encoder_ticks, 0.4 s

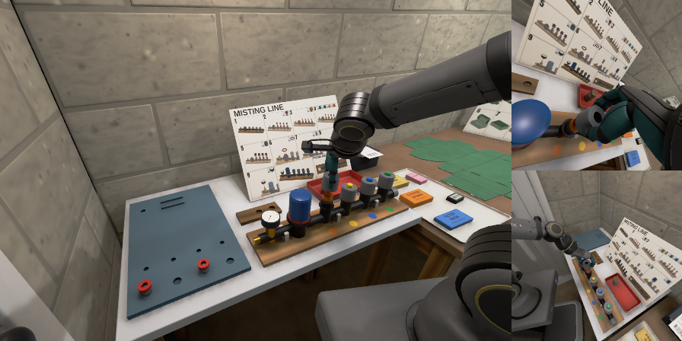R joints -39 -16 -10 136 -46 43 77, 384 93 975, 0 0 -100, 94 -33 0, 31, tips 13 18 104, 20 61 105, 5 61 105. Torso joints 505. Camera -81 320 1283, 86 -8 -50, -11 -99 -3
1605,1865,1931,3590,1527,2537,2928,31,13,18,104,20,61,105,5,61,105,505

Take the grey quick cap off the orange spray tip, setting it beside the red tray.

1597,1883,1890,3563,1554,2481,2821,16,14,41,97,19,48,102,5,49,101,505
